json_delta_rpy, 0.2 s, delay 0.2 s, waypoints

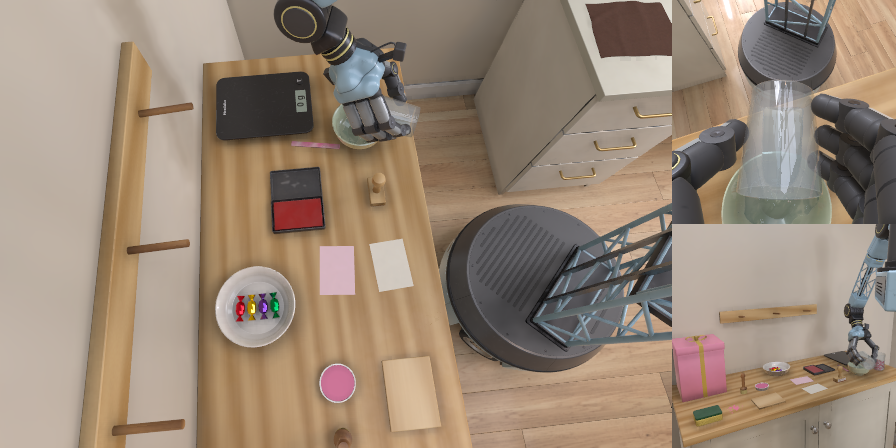R 587 230 104, -56 -24 -79, -40 92 0, 61, tips 0 -45 176, 30 32 178, 0 39 178, -30 35 178. Camera 376 666 777, 21 -25 -94, -77 -63 0

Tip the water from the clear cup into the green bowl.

{"arm": {"position": {"x": 10.2, "y": 4.8, "z": 4.7}, "rotation": {"roll": -5.7, "pitch": 12.3, "yaw": -0.7}, "grip": 0.30, "thumb": {"thumb_x": 0.0, "thumb_y": 10.0, "thumb_z": -1.6}, "index": {"index_x": 0.0, "index_y": -6.9, "index_z": -1.9}, "middle": {"middle_x": 0.0, "middle_y": -6.0, "middle_z": -1.0}, "ring": {"ring_x": 0.0, "ring_y": -5.0, "ring_z": -0.8}}}
